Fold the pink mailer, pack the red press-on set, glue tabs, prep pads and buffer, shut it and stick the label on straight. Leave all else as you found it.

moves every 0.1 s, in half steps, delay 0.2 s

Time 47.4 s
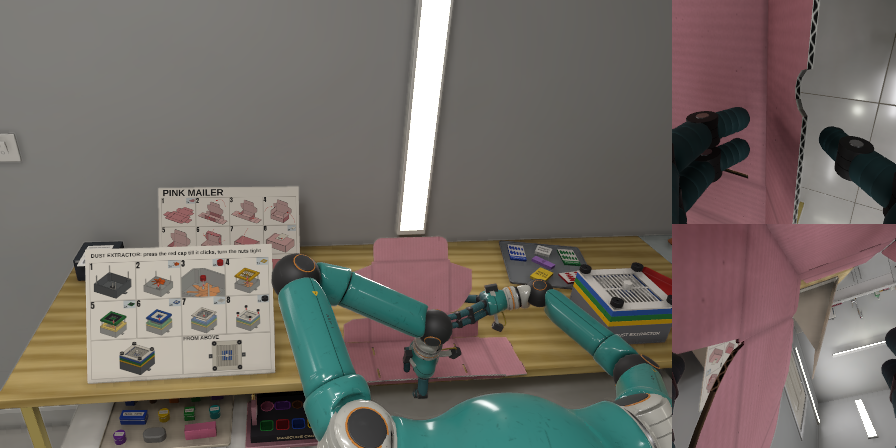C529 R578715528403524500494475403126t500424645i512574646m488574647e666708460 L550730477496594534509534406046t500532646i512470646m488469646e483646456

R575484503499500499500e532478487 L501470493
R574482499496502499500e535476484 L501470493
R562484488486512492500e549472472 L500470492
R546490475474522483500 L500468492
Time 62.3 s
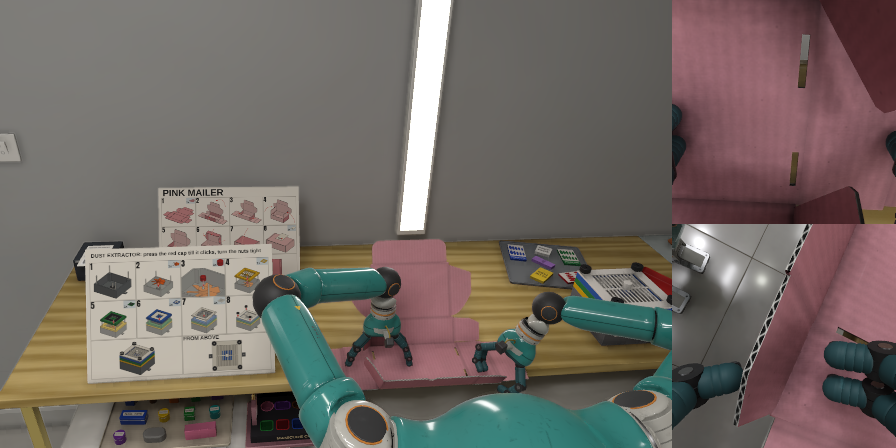C529 R594734483455589495447478582046t500468630i512531630m488531631e687675451 L532736499501600500400501491126t500577644i512426646m488426646e474658455

R499498501 Lt500495503
Lt500495502
R500500503
Lt500494502m500501501
hold
R497494511503496500500 Lm500502501
R492484528507486498500
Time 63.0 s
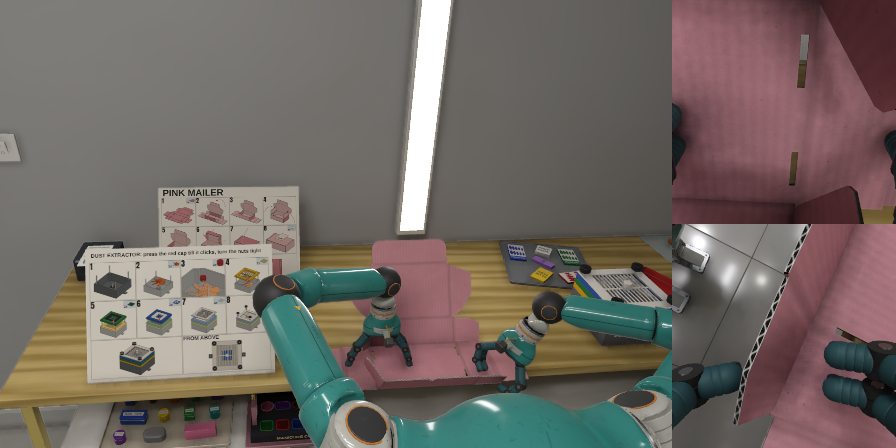C529 R594733483455589495447478582046t500468630i512531630m488531631e687675451 L532736499501600500400501491126t500576645i512426647m488425646e474658455

R485476538513472496500 Lt500494503
R478476537520458494500
R469478532525448494500 Lt500493503
R462480527525444494500 Lm500502501
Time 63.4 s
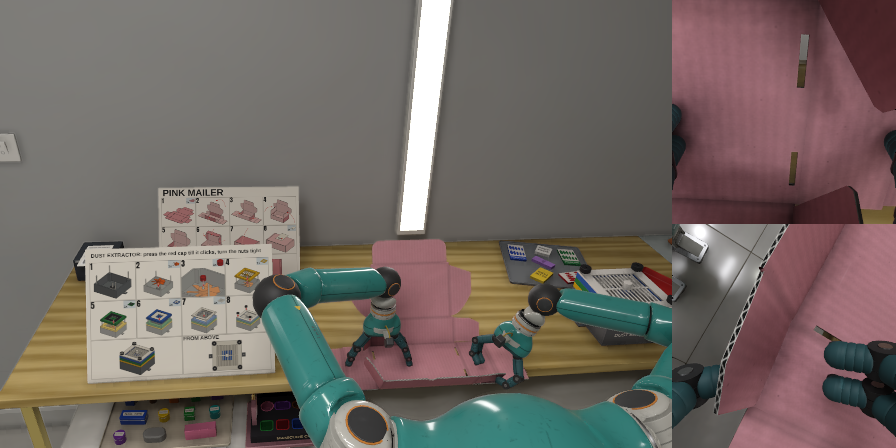C529 R592730488458590495434473571046t500467630i512531630m488531631e682676456 L532736499501600500400501491126t500576645i512426647m488425646e474658455

R458484520524444493500
R455490515521444493500 Lt500493503m500503501
R451494505520446491500t500502500e450496535 Li500501500
R445496496518450493500t500502499
